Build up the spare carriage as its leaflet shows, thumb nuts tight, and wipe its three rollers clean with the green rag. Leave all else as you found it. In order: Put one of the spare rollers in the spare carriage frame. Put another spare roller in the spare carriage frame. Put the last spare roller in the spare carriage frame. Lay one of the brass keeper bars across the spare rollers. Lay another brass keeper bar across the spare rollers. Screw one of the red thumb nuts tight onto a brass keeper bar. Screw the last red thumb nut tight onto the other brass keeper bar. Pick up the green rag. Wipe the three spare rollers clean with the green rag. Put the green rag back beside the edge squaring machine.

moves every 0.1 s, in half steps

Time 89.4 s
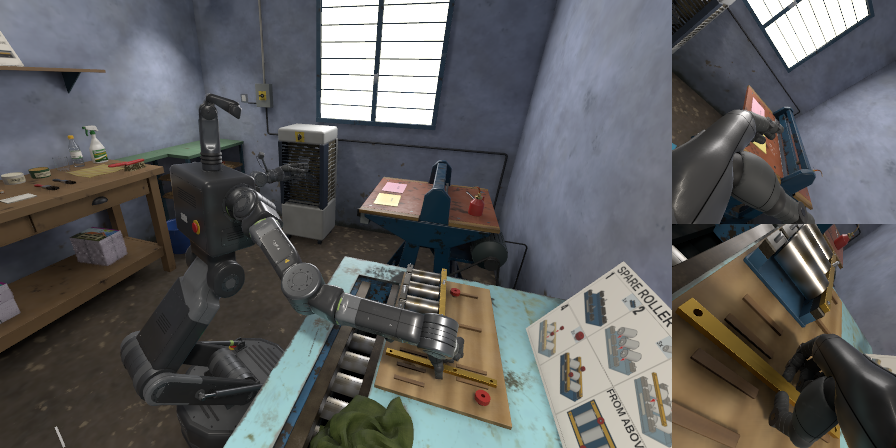C524 R565656386521597492536500593004t518533606i519560608m507544569r490540561l479540556e481607399 L461593618599490492492496400096t515512623i521394624m504394625r487393622l472396602e380663565

R498494502m500500497r500500497l500501498
R498474502
R501448504t501507496m500500497r500501497l500501498e497480494
R501416506e499468492
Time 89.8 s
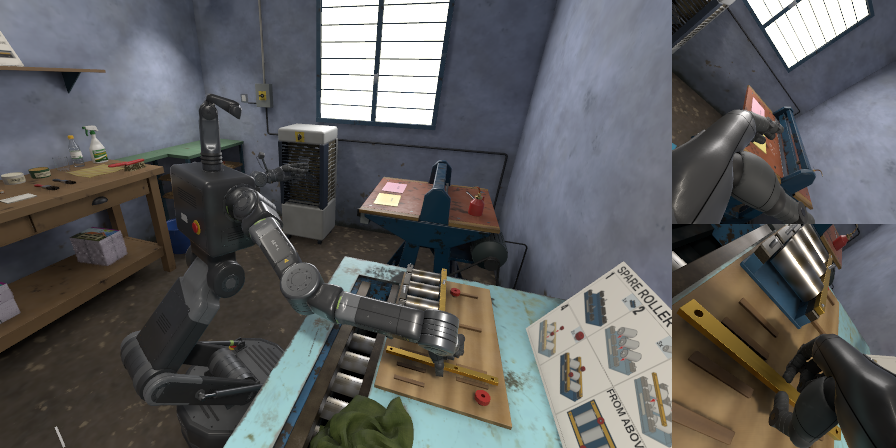C524 R565652385521597492536500593004t518533606i518559608m507544565r491540558l479541553e480605399 L461593617599490492492496400096t515512623i521394624m504394625r487393622l472396602e380663565

R497394508
R496392517498504500500m500501498r499501499l500501498
R496410529498510500500e497496496
R495444539498522500500
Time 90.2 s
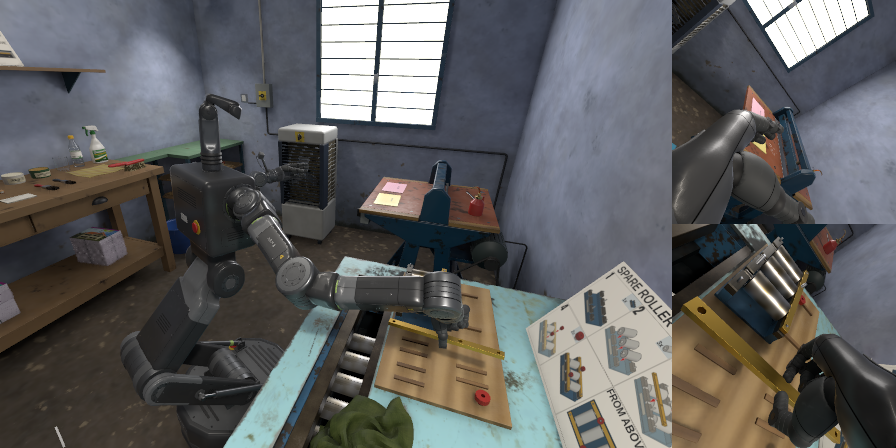C524 R564632388521597491539501592004t519533606i518559608m507545563r490542556l478542551e479601397 L461593618599490492492496400096t515512623i521394624m504394625r487393622l472396602e380663565

R495472549500534498500r500502499
R492490558500540498500
R492494564500540498500
R491496566500540500500
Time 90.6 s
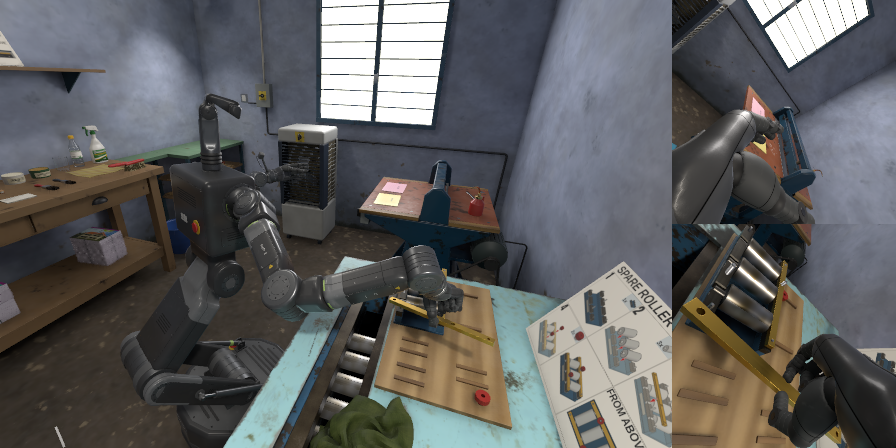C524 R563629399518597484562501579004t519533606i518559608m507545562r490543556l478542551e471608394 L461593617599490492492496400096t515512623i521394624m504394625r487393622l472396602e380663565

R490496564500538500500e480524499
R493498566500538500500e488524504
R495498565500540498500e495520505
R493496566500540498500
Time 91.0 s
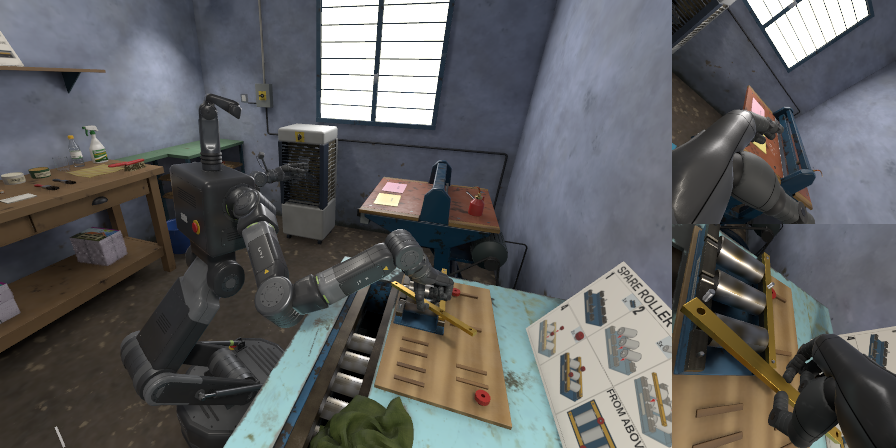C524 R561629411514597479581501558004t519533606i518559608m507545562r490543556l478542550e467613394 L461593618599490492492496400096t515512623i521394624m504394625r487393622l472396602e380663565

R490496562500540500500
R492496564500540500500
R492498564498540500500
R492498564498540500500
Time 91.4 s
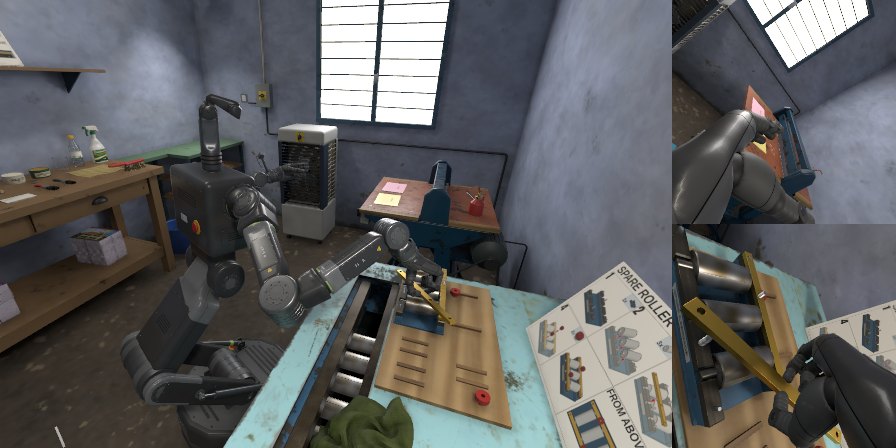C524 R559629424508597475595501533004t519533606i518559608m507545562r490543556l478542550e469612395 L461593618599490492492496400096t515512623i521394624m504394625r487393622l472396602e380663565

R492496564500538500500
R492496564500540498500
R492498564498540498500
R492498562498540500500t499507496
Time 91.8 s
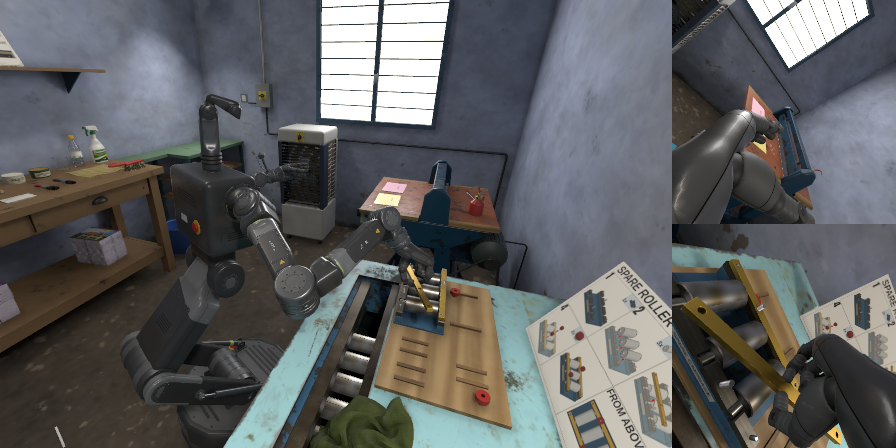C524 R558630436501596473600500505004t519533606i518559608m507545562r490543556l478542550e478607397 L461593618599490492492496400096t515512623i521394624m504394625r487393622l472396602e380663565

R492496562500540500500
R492496564500540500500
R494498559498538500500
R496506547498530500500
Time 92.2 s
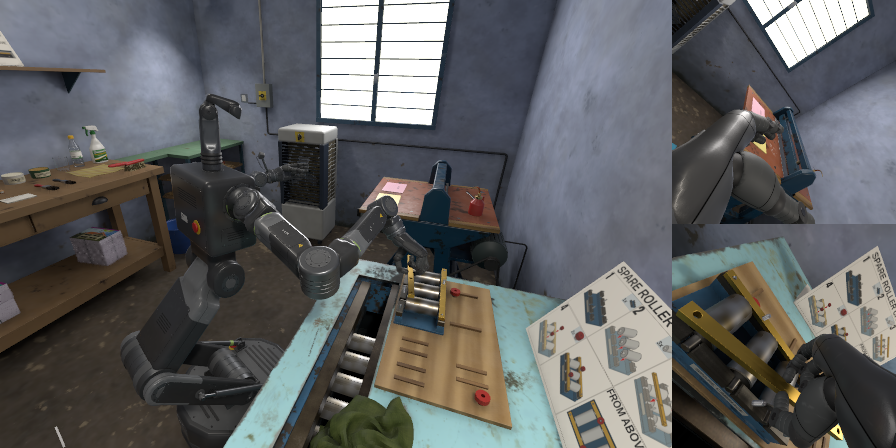C524 R556630447495596473598500480004t518533606i518559608m507545562r490543556l478542550e490596404 L461593618599490493492496400096t515512623i521394624m504394625r487393622l472396602e380663565

R496514533500522500500
R494524519500512500500
R495526509
R497518505
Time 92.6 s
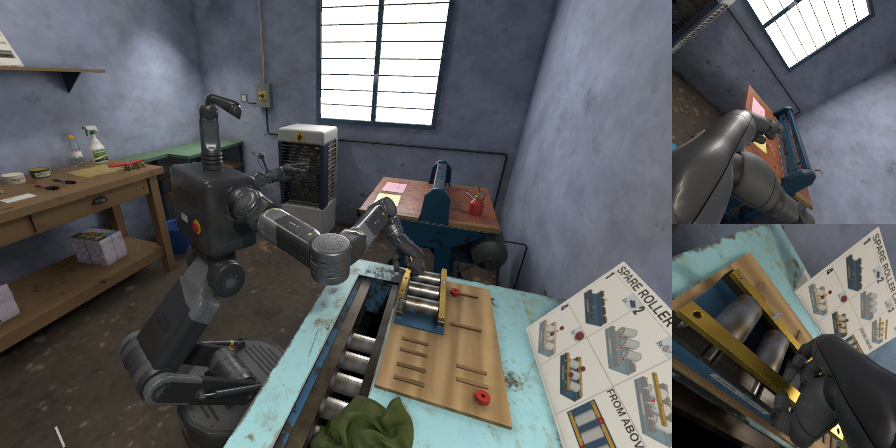C524 R556635453491596473594500467004t518533606i518559608m507545562r490543556l478542550e495591407 L461594618599490492492496400096t515512623i521394624m504394625r487393622l472396602e380663565

R498504502502500500500
hold
hold
hold
